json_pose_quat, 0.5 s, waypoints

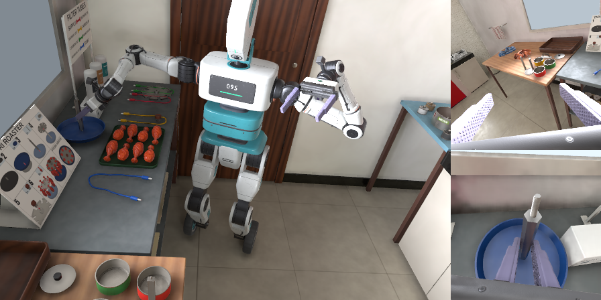R 290 -673 930, 4 -70 -71, -100 -6 0, 22. L 352 304 1228, 87 -31 -38, -40 -89 -19, 128. Base. Camera 1459 307 1793, -80 -18 -58, -29 95 10
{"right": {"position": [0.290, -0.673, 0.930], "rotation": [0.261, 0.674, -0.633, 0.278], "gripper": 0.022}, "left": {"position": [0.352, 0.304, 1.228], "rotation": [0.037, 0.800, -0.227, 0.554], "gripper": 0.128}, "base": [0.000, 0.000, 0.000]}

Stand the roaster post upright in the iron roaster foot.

{"right": {"position": [0.289, -0.672, 0.927], "rotation": [0.262, 0.673, -0.633, 0.278], "gripper": 0.000}}
